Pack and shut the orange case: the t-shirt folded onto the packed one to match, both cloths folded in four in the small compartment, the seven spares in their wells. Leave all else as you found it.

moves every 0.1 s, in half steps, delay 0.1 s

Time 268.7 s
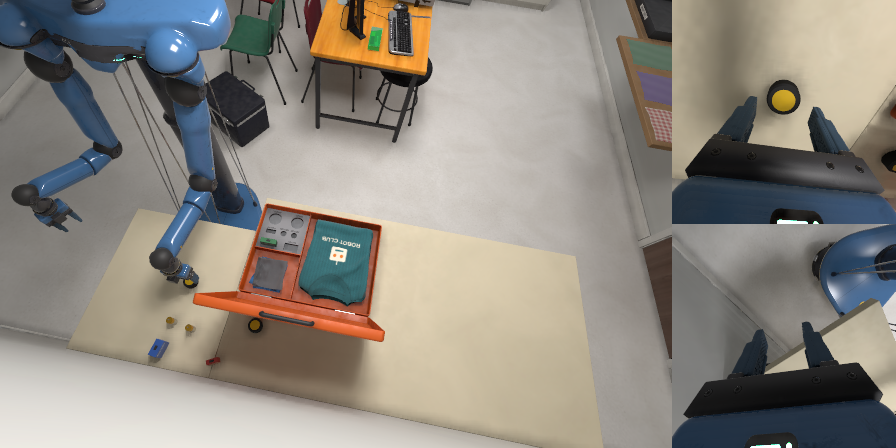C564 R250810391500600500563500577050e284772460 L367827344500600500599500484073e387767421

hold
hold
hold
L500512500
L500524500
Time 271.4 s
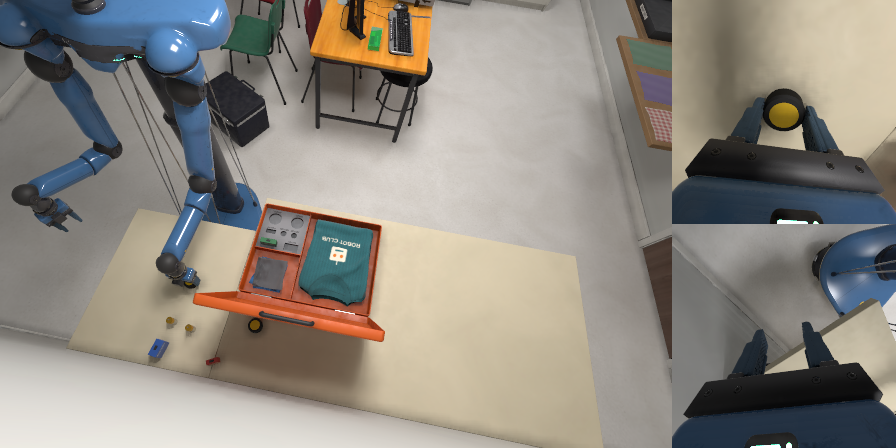C564 R250810391500600500563500577050e284772460 L367838344499600500599501484054e387767420

L505468504499500498500
L506468505
L506466505
L509468506
L510472507
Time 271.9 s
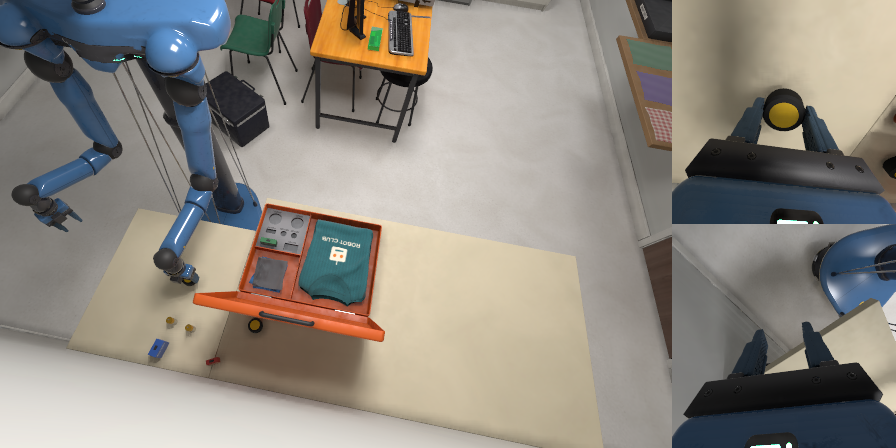C564 R250810391500600500563500577050e284772460 L369829345500600499599500484054e388768423

L510474507
L513480508
L515484511
L521484515
L525484517
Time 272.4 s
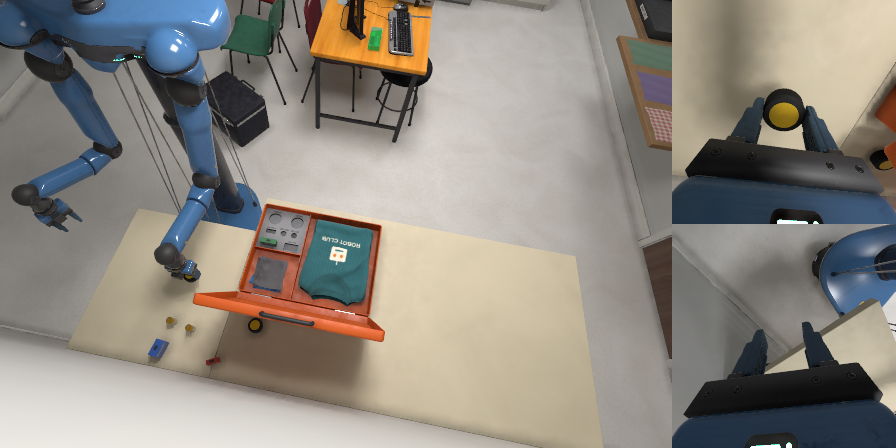C564 R250810391500600500563500577050e284772460 L372823347500600500599500484054e389769426

L530486520
L536484523
L543484528
L548486532
L555486534
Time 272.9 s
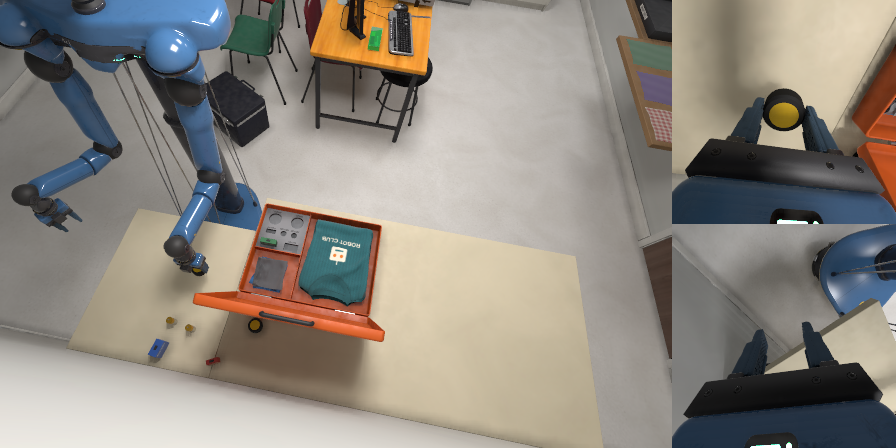C564 R250810391500600500563500577050e284772460 L382819354500600499599500484054e393771434

L560486538
L565488542
L567490545
L570490545
L573492546
